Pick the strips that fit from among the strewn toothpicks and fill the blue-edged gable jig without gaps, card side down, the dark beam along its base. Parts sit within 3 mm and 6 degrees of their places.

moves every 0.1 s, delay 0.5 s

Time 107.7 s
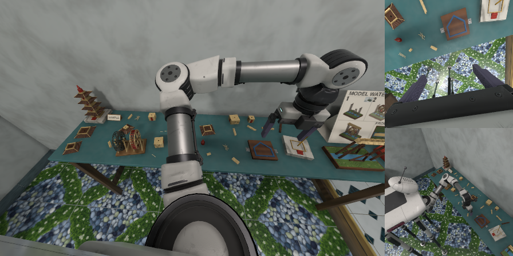C548 R577589320501600500599499488110e488546331

hold
B503503501
B510509502
B520518505
B529527507
B536534509
B539537509
B540537510
B537534509
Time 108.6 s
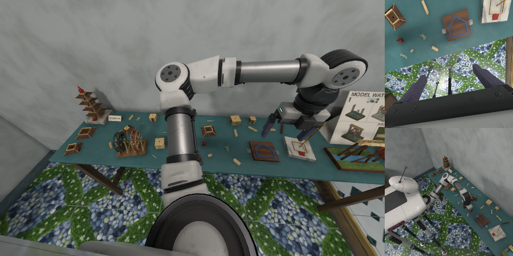C547 R577589320501600500599499488110e487546331

B532529508
B524522506
B515514504
hold
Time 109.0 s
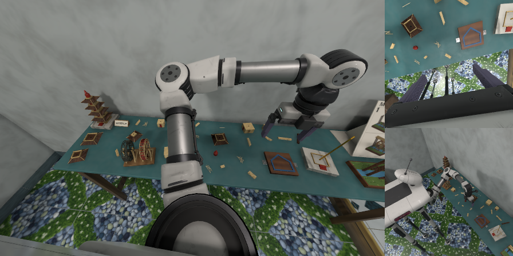C548 R577589320501600500599499488110e488545331

hold
hold
hold
hold
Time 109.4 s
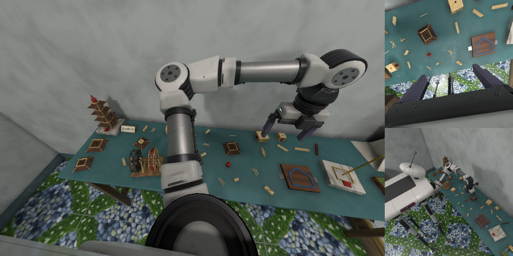C548 R577589320501600500599499488110e488545330

hold
hold
R492507503500498500460
R482516506500495500460
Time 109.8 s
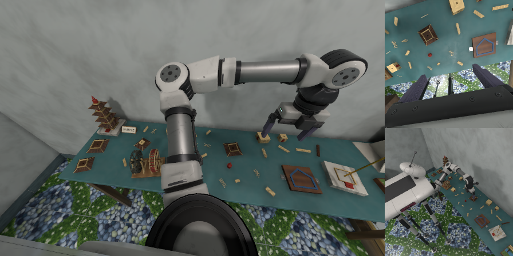C548 R577589320501600500599499488110e488546331

R471525510500491500460
R463531513500489500460
R457537515500487500465
R454539516500486500500
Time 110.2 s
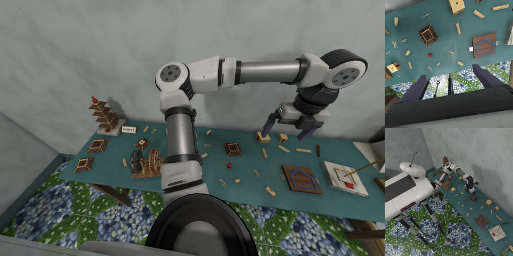C548 R576590320501600500599499489110e487546331

R453540516500486500500
R453540516500486500500
R453541516500486500500
R453540516500486500500
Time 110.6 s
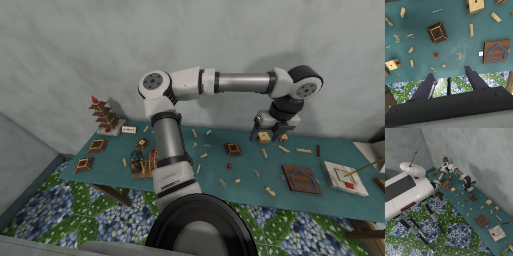C548 R561603325501600500600499504060e470553328

R453540516500487500500
R454540516500487501500
R458538515500487501500
R464535513500489500500
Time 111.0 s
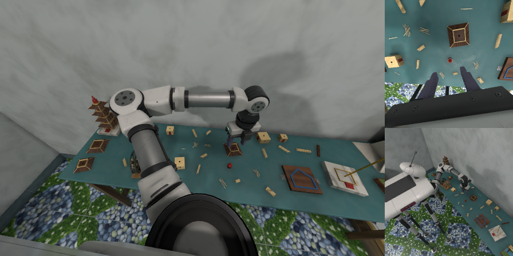C548 R541620332501600500597499525053e451562320

R475528509500493500500
R485520505501496500500
R494511502
R498504501500499500500
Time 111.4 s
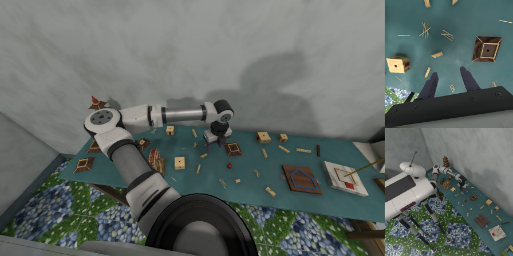C548 R522637339501600500590499543053e436571310

hold
hold
hold
hold
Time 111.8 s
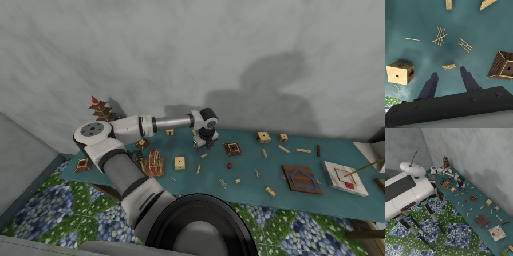C548 R514646342501600501587499550053e432575305

hold
R500506500
R501512500
R501518501500499500500
R500520501
R500518500
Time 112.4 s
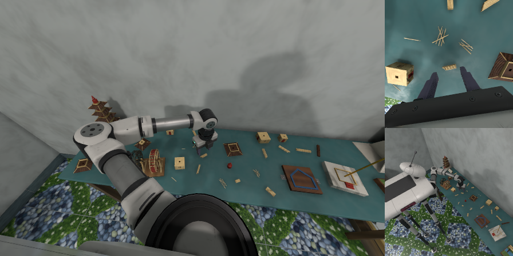C548 R514646342501600500586499550053e432575305

R500513500
R500507500
hold
hold
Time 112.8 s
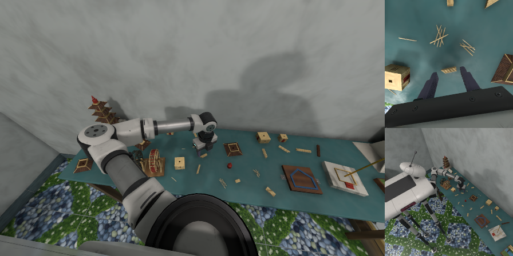C548 R514653342501600500586499551053e432578306

hold
R500501500
R501502500500499500500
R501504500
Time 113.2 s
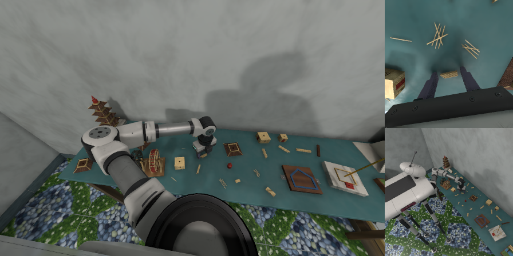C548 R514657342501600500586499551053e433580306

R500504500
R500504500
R500500500
hold
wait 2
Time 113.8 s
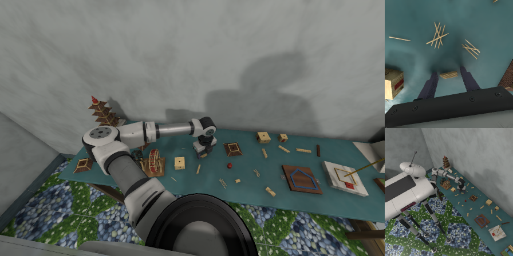C548 R514658342501600500586499552053e433581306

hold
hold
R500498500
R500497500
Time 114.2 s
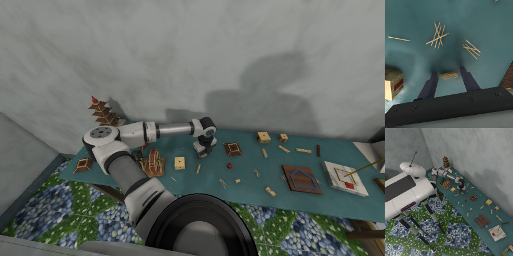C548 R514658342501600500586499552053e433581306

R500497500
hold
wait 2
R500500500500500500486
hold
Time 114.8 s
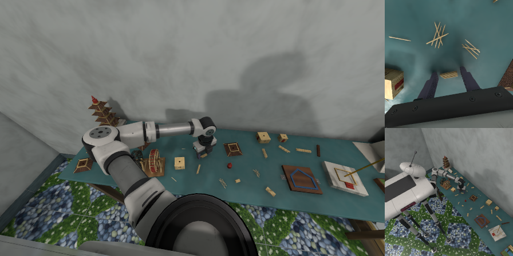C548 R514657342501600500586499552053e433580306

hold
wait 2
R500500500500500500497
hold
hold
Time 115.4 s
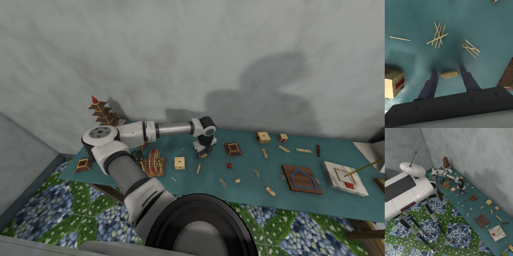C548 R514657342501600500586499552045e433580306

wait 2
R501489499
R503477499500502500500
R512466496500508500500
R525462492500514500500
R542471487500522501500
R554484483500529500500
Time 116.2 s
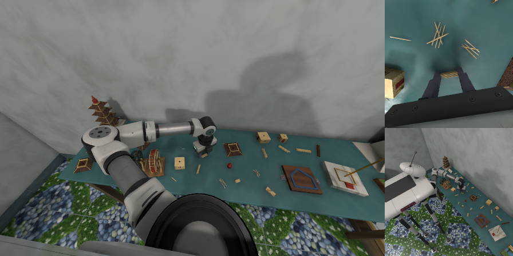C548 R515655342501600500586499552040e433579306

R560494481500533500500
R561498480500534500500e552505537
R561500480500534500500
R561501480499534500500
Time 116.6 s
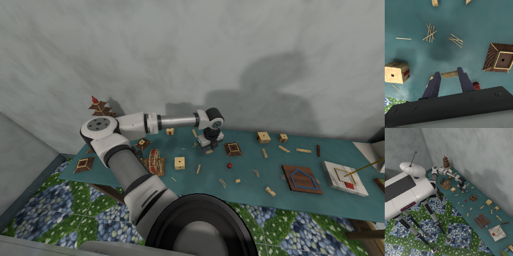C548 R525641339501600501594499534040e439572312

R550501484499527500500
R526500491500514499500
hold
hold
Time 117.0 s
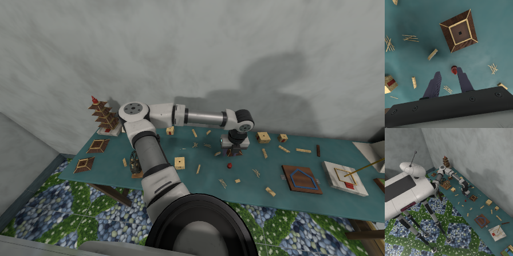C548 R551640330500600500599500485038e460573328

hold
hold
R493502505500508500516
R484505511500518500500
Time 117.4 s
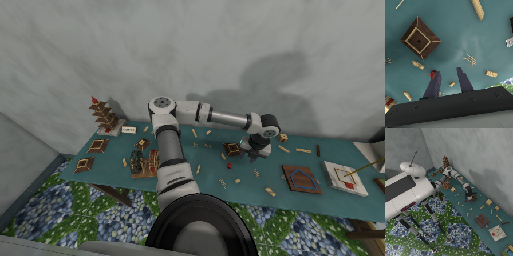C548 R564640326501600500592499461038e474573333

R475508517500527500500
R470510521500533500500
R468510522500535500500
R469510521500534500500
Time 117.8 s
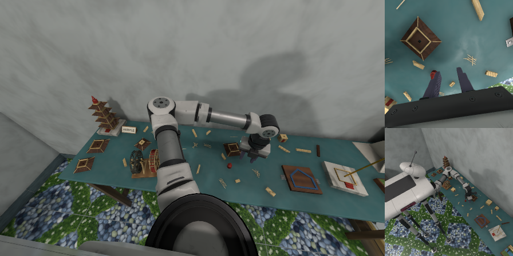C548 R563640327501600500590499457038e472573333

R475508517500527500500
R483505512500519500500
R491502507500510500500
R497501503500504500500
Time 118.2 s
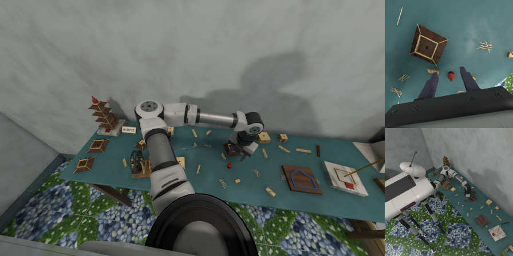C548 R551644335501600500563499422054e461574328

hold
hold
hold
hold
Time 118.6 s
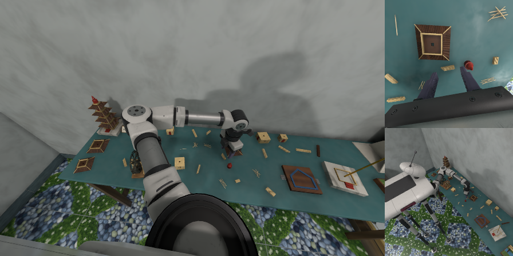C548 R543646341501600499537499407054e454575325

hold
R500506500
R500513500500499500500
R500518500
R500520500
R500517500
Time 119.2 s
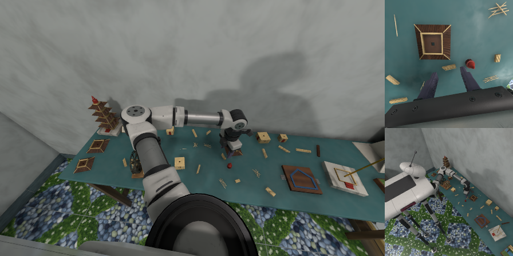C548 R543647341501600499536499407054e454575325

R500512500
R500507500e501508500
hold
R500501500
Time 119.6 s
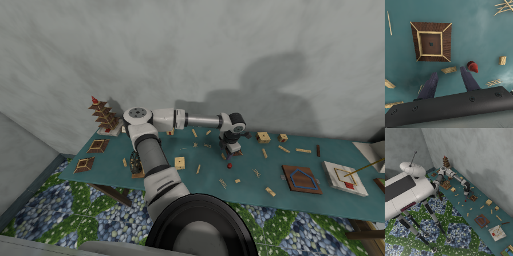C548 R543653341501600499537499407054e455578325

hold
hold
R500500500500500500486
hold
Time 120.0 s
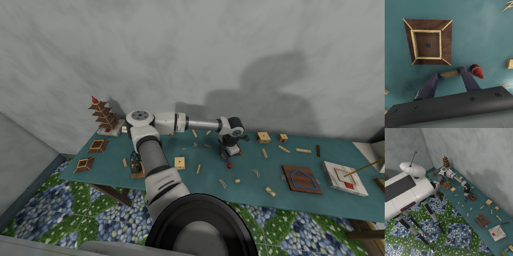C548 R543657341501600499537499407054e455581325

hold
hold
hold
R500500500500500500497
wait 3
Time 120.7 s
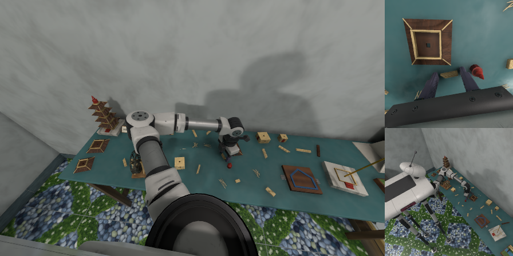C548 R543657341501600499537499407041e455581325

hold
R500488500500497500500
R502475499500495500500
R509462497500494500500
R519458492500494501500
R537471485500499501500
R552488478500505500500
R560498475500508500500
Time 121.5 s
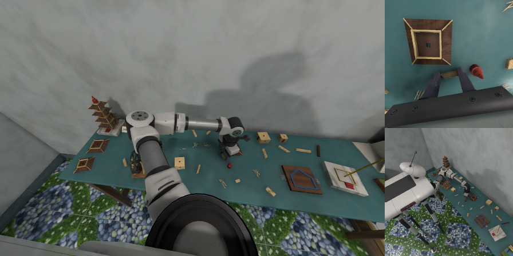C548 R543654341501600499540499408041e455578325

R561500474500509500500
R561500474500509500500
R561500474500509500500
R561501474500509499500
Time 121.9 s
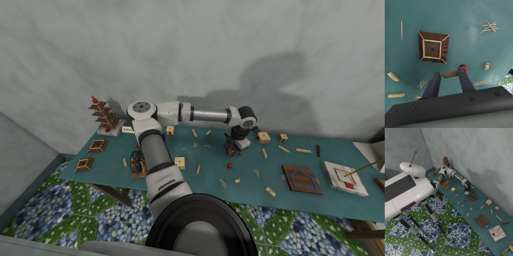C548 R555640336500600500543500410041e468572331

R561501474500509499500
R561500474500509499500e565508494
R560501474500510499500
R553509478500515499500
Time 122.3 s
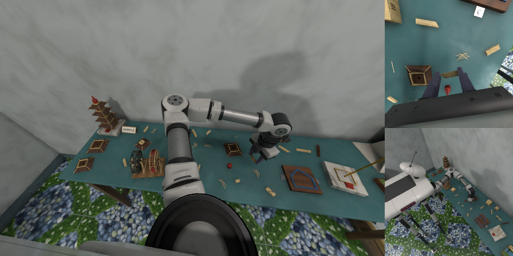C548 R580640325500600500531500405041e495573337

R542517483500519500500
R524519491500519500500
R509517497500516499500
R501510500500509499500
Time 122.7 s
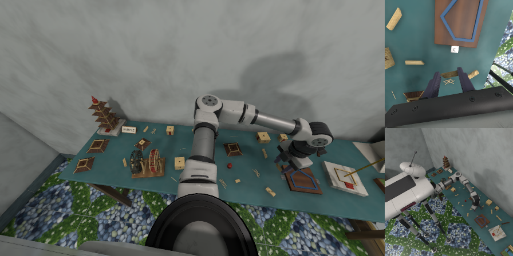C548 R606640314500600499518499402041e522575335

hold
R500501501
hold
hold
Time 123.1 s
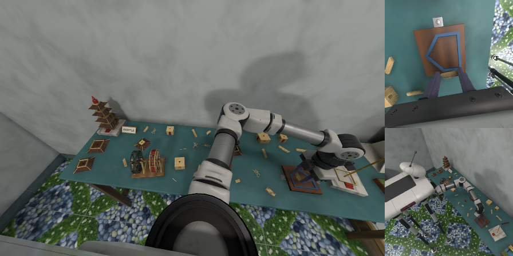C548 R621646308499600499493499400041e535579331

hold
hold
R502505501
R504509502
R503511502
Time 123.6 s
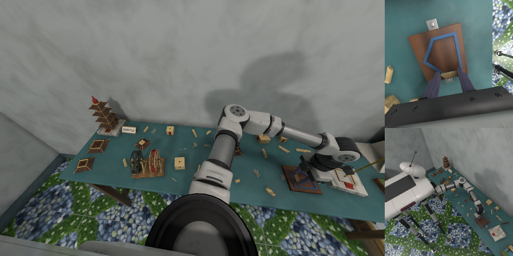C548 R621648308500600499488499401041e535580331

R502510501
hold
R500502500
hold
hold
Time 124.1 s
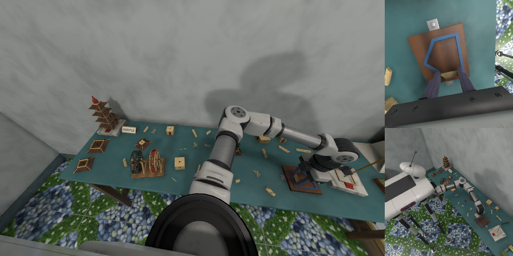C548 R622651308500600499488499401041e536581331

R500501500
R500502500500499500500
R500503500
R500503500
R500503500
R500500500
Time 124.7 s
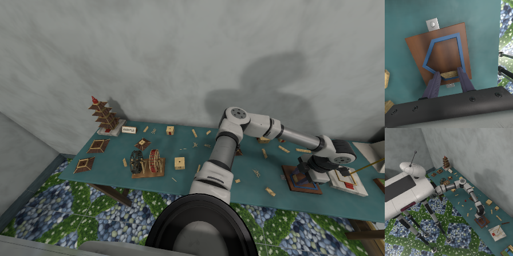C548 R623653308500600499488499401041e536582331

hold
hold
hold
hold
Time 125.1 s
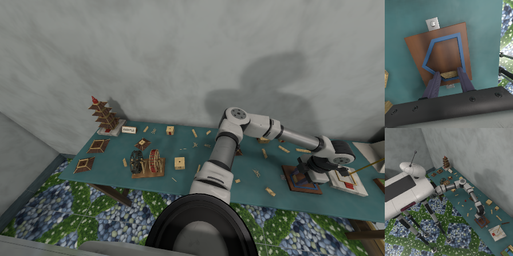C548 R623654309500600500489500401041e536583331

hold
hold
R499499501
R498499501
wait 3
R500500500500500500513
hold
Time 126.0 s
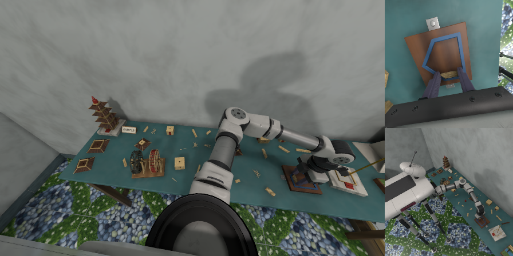C548 R622653309500600499489499401041e535582331

hold
hold
hold
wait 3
R499489501500494499500
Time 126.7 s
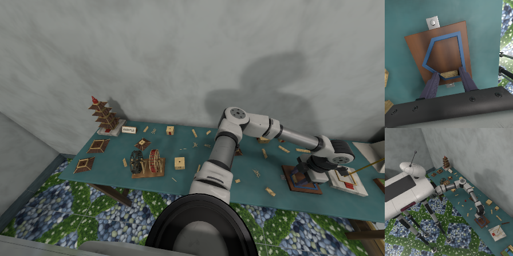C548 R622653309500600499489499401054e535582331

R496477504500486498500
R485470511500475497500
R474471520500468497500
R461481530501464498500
R453490536501463498500
R448497539501463498500
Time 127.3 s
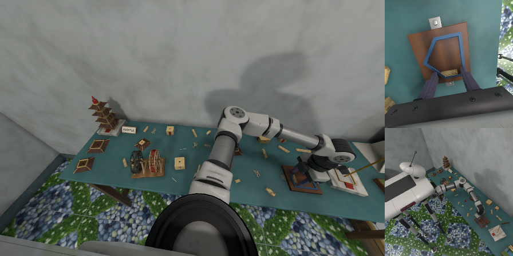C548 R621649309501600499498499400054e533580332

R447499540501464498500
R447501540501465499500
R448501540502465499500e448499496
R448500540502464499500e451500494
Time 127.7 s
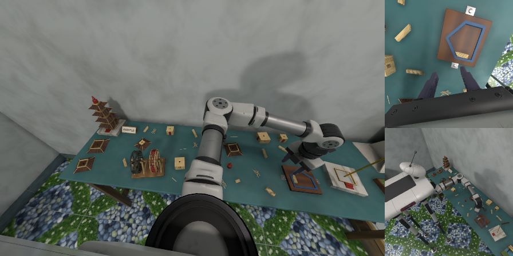C548 R606640321505600502547499412054e515575337

R448499540502464500500e455498492
R448499540503465500500
R447502539503465500500
R447500540502465500500
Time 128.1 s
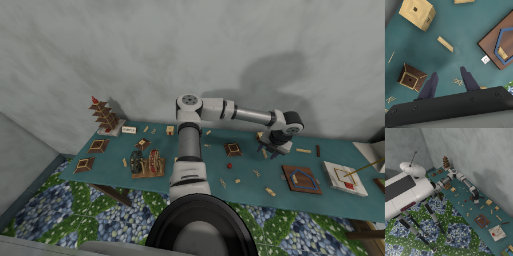C548 R584639338506600507585499447054e490572337

R448500541502465501500
R448500540503465502500
R448501539503465502500
R452505537502467501500
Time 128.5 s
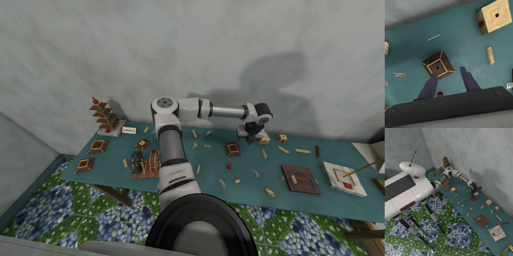C548 R561641355502599512600499497054e472573333

R458509532502472501500e488507494
R472514521501481501500
R485516511501490501500
R495511504
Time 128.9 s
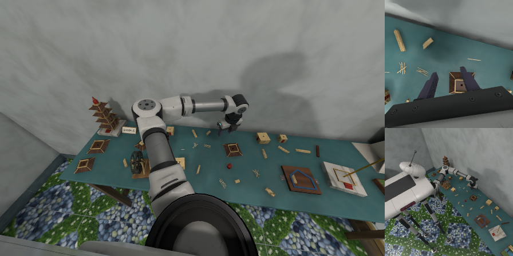C548 R539641372493599514588499548054e461571328

hold
R501501500500500500500
hold
hold
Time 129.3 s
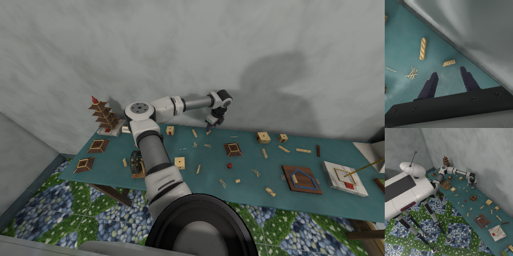C548 R526645382488598513570499572054e457574326

hold
hold
R500506500
R500513501
R501519501
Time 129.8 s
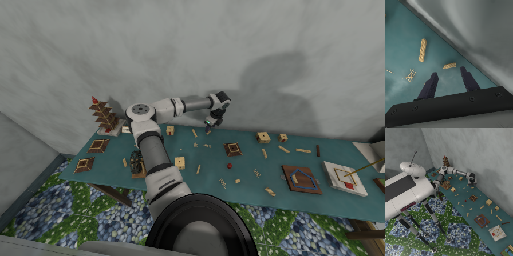C548 R526647382488598513569499572054e458575326

R501520501500501500500
R500517500
R500513499
R500507500
hold
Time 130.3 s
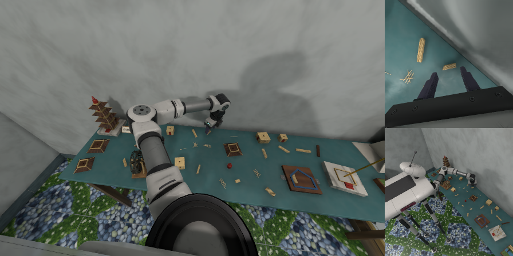C548 R526651382488598513569499572054e458577327

hold
hold
R500500500500500500486
hold
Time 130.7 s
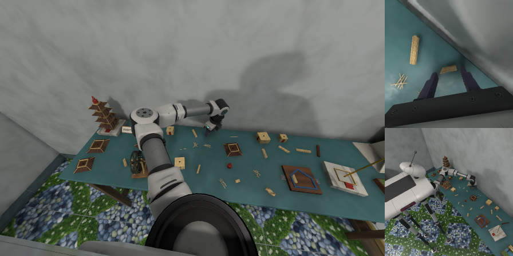C548 R526657382488598513570499572054e459580327

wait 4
R500500500500500500497
hold
hold
R500500500500500500513
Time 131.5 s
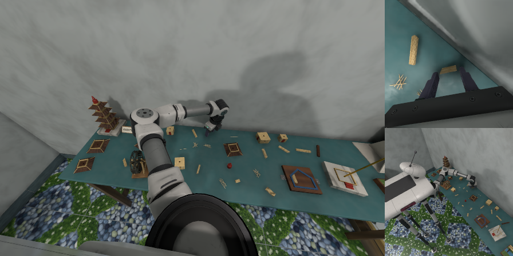C548 R526657382488598513570499572041e459580327

hold
hold
hold
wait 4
R500488500
